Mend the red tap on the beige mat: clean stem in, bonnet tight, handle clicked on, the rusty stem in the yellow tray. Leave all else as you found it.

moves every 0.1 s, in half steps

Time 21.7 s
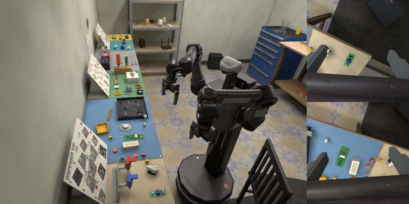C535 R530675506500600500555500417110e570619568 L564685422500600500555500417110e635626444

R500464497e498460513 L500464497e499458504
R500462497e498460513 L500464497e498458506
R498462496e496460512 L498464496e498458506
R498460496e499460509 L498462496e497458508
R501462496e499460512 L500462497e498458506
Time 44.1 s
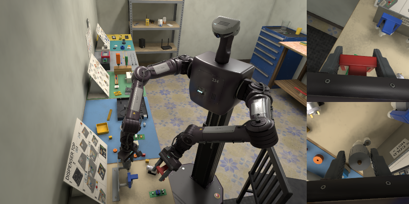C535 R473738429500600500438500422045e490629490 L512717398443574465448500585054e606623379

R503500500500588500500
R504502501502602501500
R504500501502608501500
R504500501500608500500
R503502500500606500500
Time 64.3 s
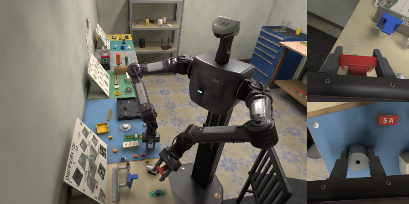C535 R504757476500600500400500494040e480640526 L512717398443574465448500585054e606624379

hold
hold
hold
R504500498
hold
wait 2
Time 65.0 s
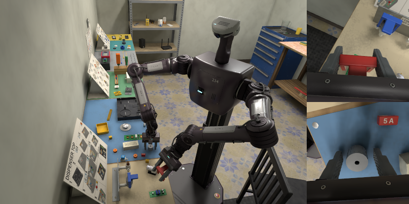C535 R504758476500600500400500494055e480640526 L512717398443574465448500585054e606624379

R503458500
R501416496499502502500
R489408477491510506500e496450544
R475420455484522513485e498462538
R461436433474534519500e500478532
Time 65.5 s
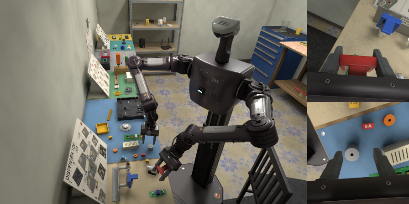C535 R499738470493599491400493506055e479631531 L512717398443574465448500585054e606624379

R451448416466540520500e500488527
R446458410462542519500e501494520
R445468412460544518500
R448478414457542516500
R451488416454538514500
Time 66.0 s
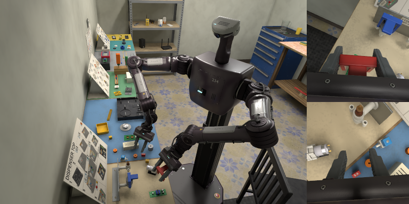C535 R484728445468587463413489549040e479631530 L512717398443574465448500585054e606624379

R452498422453536511500
R455508432457532509500
R465516446472518505500
R474522460488506504500e502510487
R480526469
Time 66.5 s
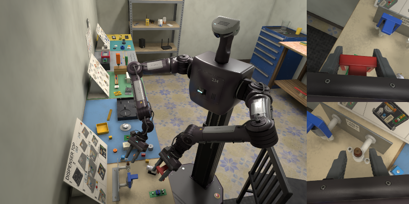C535 R473732430455573449425500566040e480638526 L512717398443574465448500585054e606624379

R487528476500500500460
R494520488500500500500
R499506494
R503502500
hold
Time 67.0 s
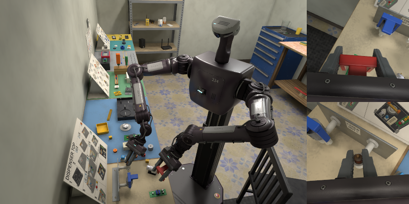C535 R471735427455573448425500566012e480640523 L512717398443574465448500585054e606624379

hold
hold
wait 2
R503482500
R503464500
R503454500
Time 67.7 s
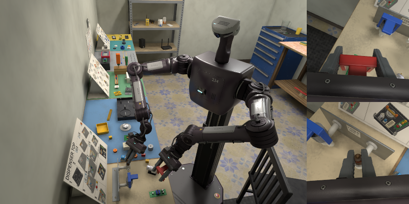C535 R471730427455573448425500566011e480639524 L512717398443574465448500585054e606624379

R502454504500502500500
R490462532501508498500
R475470563502516497500
R462490591502522497500
R454506607504528498500e508490586
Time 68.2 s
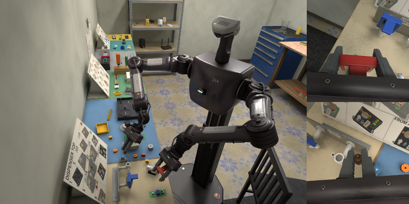C535 R464723443450575456434501575011e479634537 L512717398443574465448500585054e606624379

R452514613503530500500e512492590
R453510611501528498500e521490591
R452506613501528498500
R452504613503530500500
R452504613502530501500
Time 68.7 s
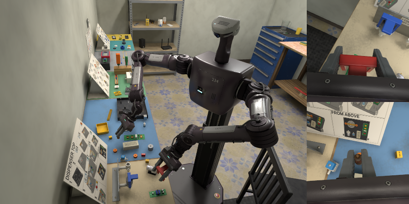C535 R449725475441576472458500591011e484632559 L512717398443574465448500585054e606624379

R452506613500530503500
R453512614500528503500
R453518614500528503500
R453524611500528503500
R456528606499528504500
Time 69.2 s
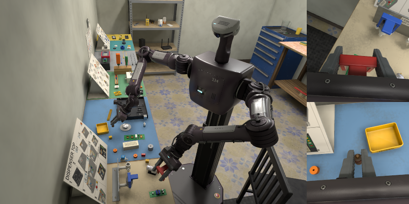C535 R435729507434574489484500599011e494631576 L512717398443574465448500585054e606624379

R463524587499522504500
R475518563500516503500
R490508532
R500502507
hold
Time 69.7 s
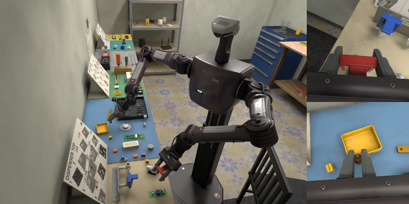C535 R430733518432573495493500600011e497631579 L512717398443574465448500585054e606624379

R504500498
R498502499
R474512501
R449526503
R433542504e461512448
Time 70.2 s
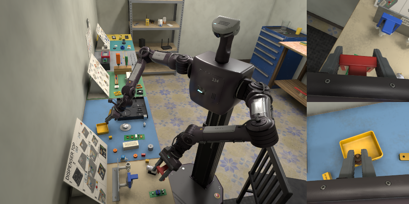C535 R421737519432573496493500600011e494632576 L512717398443574465448500585054e606624379

R431552505
R454554502499500502500
R489558502
R504542501e488532469
R507524500500500500525
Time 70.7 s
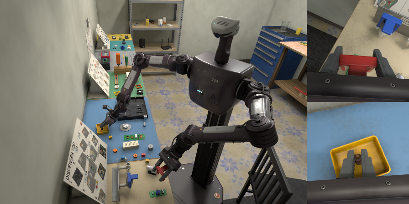C535 R413750519432573495493500600011e488638564 L512717398443574465448500585054e606624379

R506510502
hold
R504502498
hold
hold
R504498501
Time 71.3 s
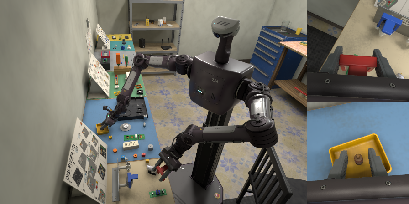C535 R413751519432573495493500600036e487639563 L512717398443574465448500585054e606624379

hold
hold
hold
R514480500
R524460500
R530448502
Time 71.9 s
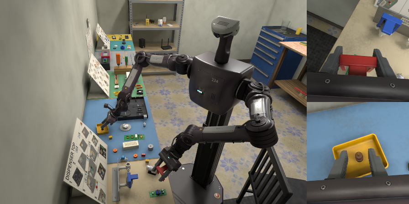C535 R416746519432573495493500600036e489637567 L511717398443574465448500585054e606624379

R538444505
R560438508500502500500
R582434509500504497504
R601440510501504496500
R611450513501504496500
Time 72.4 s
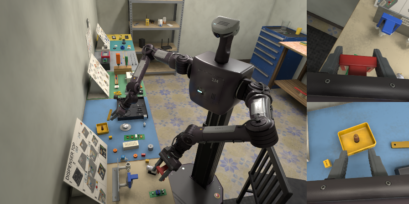C535 R436729522433574497495500600040e501630583 L512717398443574465448500585054e606624379

R619466516501504496500
R623480516501504496500
R624494515501504496500
R621506512501504496500e539486525
R606516509
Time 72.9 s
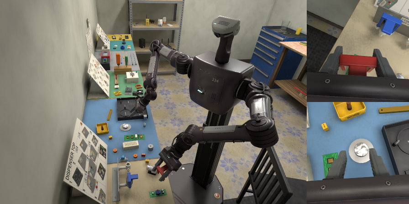C535 R468725526436577499499500600040e514626594 L512717398443574465448500585054e606624379

R590520508500502497500
R586526510499502494500
R579526507
R573528505498502499500
R569528503
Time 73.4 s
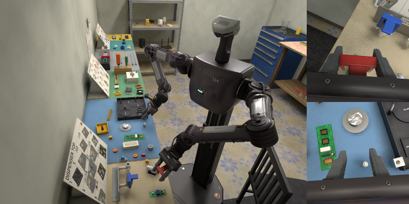C535 R489732529440580500500500600040e505628587 L512717398443574465448500585054e606624379

R568526501499502502500e462576456
R566526500499502502500e483582468
R560522506497506500500e503558490
R542512500498502499500
R523502495
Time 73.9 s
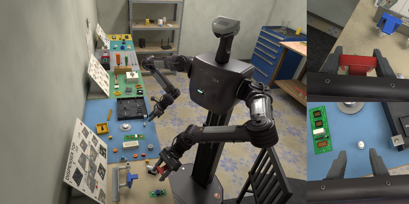C535 R499738530442581500502502600040e499648578 L512717398443574465448500585054e606624379

hold
hold
hold
R506526495504496501500
R482544504501500506500
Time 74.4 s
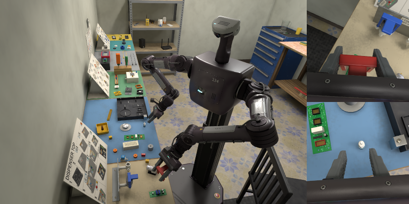C535 R498742530441581500500500600040e499647578 L512717398443574465448500585054e606624379

R470544511500504507500
R475540507
R480536503
R484530501500500500460
R494518498
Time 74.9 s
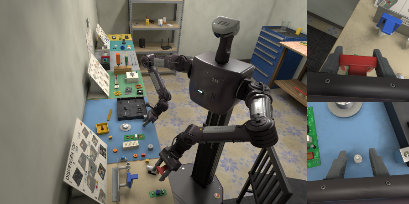C535 R489752532439580501503500600040e499644579 L512717398443574465448500585054e606624379

R504506498
hold
hold
hold
hold
hold
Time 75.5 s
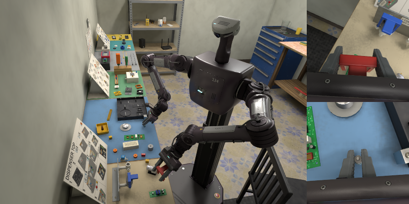C535 R489752532440580501502500600011e499644579 L512717398443574465448500585054e606624379

hold
R508480499
R508458499
R510444497
R511438491500498500500
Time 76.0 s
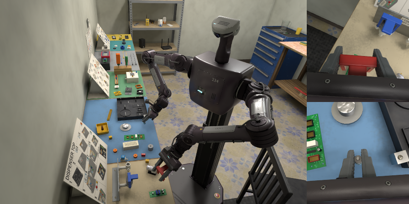C535 R489743532440580501502500600011e500638582 L512717398443574465448500585054e606624379

R507434463500490500500
R503438433501484498500
R500456427501482498500
R499472433501482498500
R496480436500484500500
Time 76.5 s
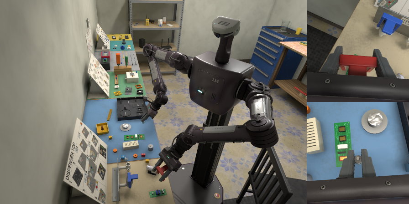C535 R486729515441581493488499599011e502628585 L512717398443574465448500585054e606624379

R498484437500482497500
R499484426500480497500
R498484420501480498500
R495486413502478497500
R494490395502474497500e459530437
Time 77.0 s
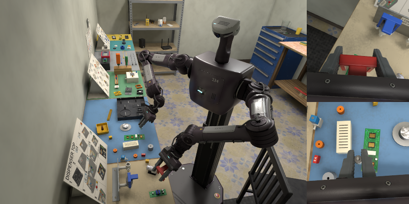C535 R484725494445581480468501595011e494638575 L512717398443574465448500585054e606624379

R494494381504470498500
R491494374503468500500
R492496377502470501500
R491492378500470503500
R491488378499468502500
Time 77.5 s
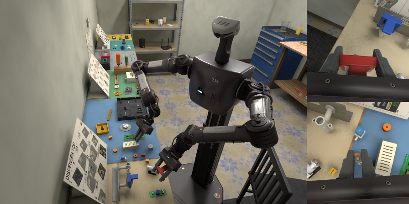C535 R480724460453581467442499581011e484647551 L512717398443574465448500585054e606624379

R491486378498468503500
R492484384498470503500
R494486408498476503500e492490467
R495488438498484503500
R501494471499492502500
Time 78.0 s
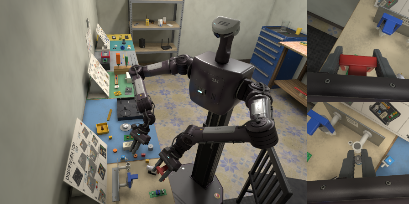C535 R477720435459580455425499567011e482647535 L512717397443574465448500585054e606624379

hold
hold
hold
R504502498500500500500
hold
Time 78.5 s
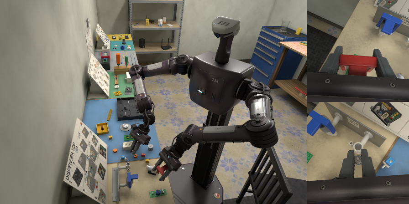C535 R477720435459579455425499566011e482648535 L512717398443574465448500585054e606624379

R494506488
R478512472
R473520466
R476528468
R487534481
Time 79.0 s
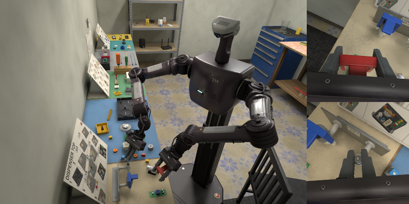C535 R471726428459580455425499566011e482649530 L512717398443574465448500585054e606624379

R497534493
R503522500
R504508501
hold
hold
R503504500
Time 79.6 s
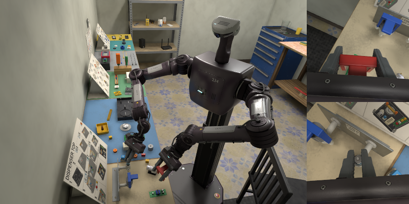C535 R471730427459579455425499566011e483651529 L512717398443574465448500585054e606624379

R503506500
R503508500
R504510498
R506514499
R504516501
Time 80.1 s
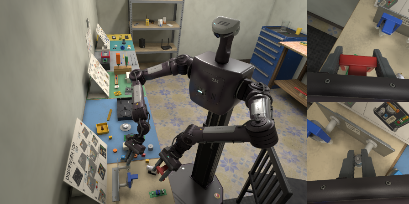C535 R471732427459580455425499566011e483652528 L512717398443574465448500585054e606624379

R503516500
R503514500
R504510501
hold
hold
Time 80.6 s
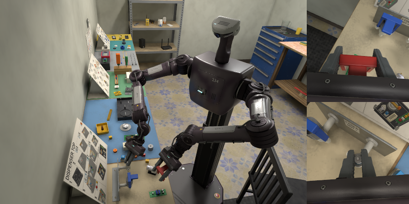C535 R471735427459579455425499566011e483653528 L512717398443574465448500585054e606624379

R504504501500500500524
hold
hold
hold
hold
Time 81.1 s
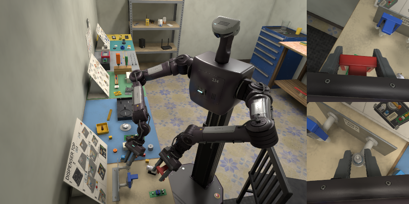C535 R471735427459579455425499566030e483653529 L512717398443574465448500585054e606624379

hold
R504498498
hold
R510484507
R524460522
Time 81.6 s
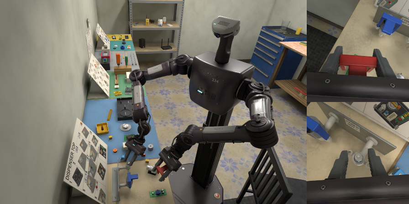C535 R472733428459579455425500566035e483653529 L512717398443574465448500585054e606624379

R538456544508496499500
R550478565521488495500
R558504578533480489519
R561526587539474483500
R563536591540470482500e499484526
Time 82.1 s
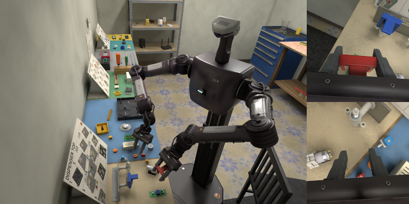C535 R486731449473592470414492551045e482649536 L512717398443574465448500585054e606624379

R563540594540470482500
R567542596539470479500
R567542596536470477500
R559536586529472479500
R545526564522478483500
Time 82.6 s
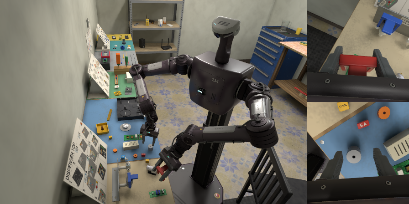C535 R501741473496600496403497524054e482648539 L512717398443574465448500585054e606624379

R529516538515488489500
R516508516
R506502502501498498500
hold
hold
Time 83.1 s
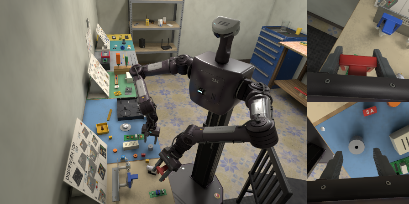C535 R503743477500600500402500519054e482649540 L512717398443574465448500585054e606624379

R506522499
R508544499
R507552500
R503548500
R503542500
